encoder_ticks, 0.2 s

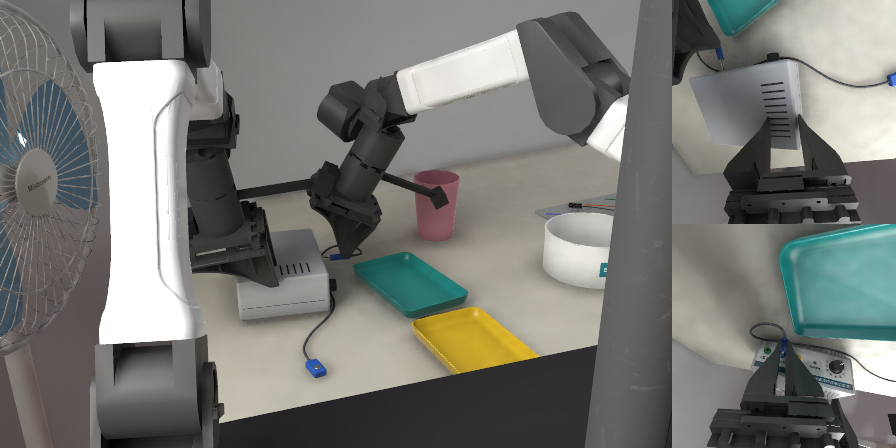R joints 31 62 49 44 74 -51, 555 9 818, 21 45 -87, -98 12 -18, 7. L joints 13 28 103 32 83 94, 470 139 847, 24 -18 -95, -95 15 -27, 38. Camera -364 286 1257, 89 -25 -38, -28 -96 -3
2396,2753,2603,2547,2890,1466,7,2195,2370,3224,2417,2989,3113,38

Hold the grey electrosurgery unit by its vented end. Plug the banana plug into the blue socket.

2399,2759,2595,2546,2889,1467,0,2195,2370,3224,2417,2989,3113,37
